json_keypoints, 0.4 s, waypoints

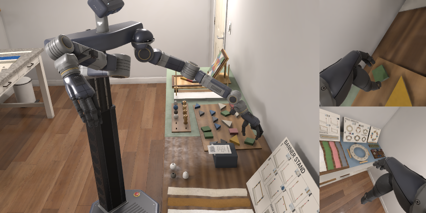R 544 -404 538, 3 0 -100, 100 -9 3, 96, tips 15 -12 123, 21 106 124, 4 106 125, -13 107 122, -28 104 102. L 605 522 56, 0 0 -100, -96 -27 0, 57, tips 15 -11 125, 24 -83 125, 6 -83 125, -10 -40 66, -22 -40 59. Base. Camera 1355 -818 1009, -67 59 -46, 68 73 -4
{"right": {"points": [539.9, -404.1, 657.5, 486.1, -399.0, 535.6, 601.6, -409.2, 539.5], "thumb": [15.0, -12.1, 123.1], "index": [21.1, 105.7, 124.2], "middle": [4.0, 106.3, 125.3], "ring": [-12.5, 106.7, 121.6], "little": [-28.1, 104.4, 102.2]}, "left": {"points": [604.9, 521.8, 175.5, 567.9, 511.4, 55.5, 641.9, 532.1, 55.5], "thumb": [15.1, -11.0, 124.8], "index": [24.1, -83.0, 125.5], "middle": [6.2, -82.7, 125.3], "ring": [-10.1, -40.3, 65.9], "little": [-21.6, -39.5, 59.1]}, "base": [0.0, 0.0, 0.000]}

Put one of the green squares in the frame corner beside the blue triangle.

{"right": {"points": [541.0, -404.0, 657.0, 487.2, -399.0, 535.2, 602.7, -409.2, 539.0], "thumb": [14.9, -12.0, 123.1]}, "left": {"points": [607.4, 519.0, 147.8, 570.5, 508.2, 27.9, 644.2, 529.5, 27.8], "thumb": [15.1, -10.9, 124.8], "index": [24.1, -83.2, 125.5], "ring": [-10.1, -40.1, 65.2], "little": [-21.7, -39.5, 59.6]}}
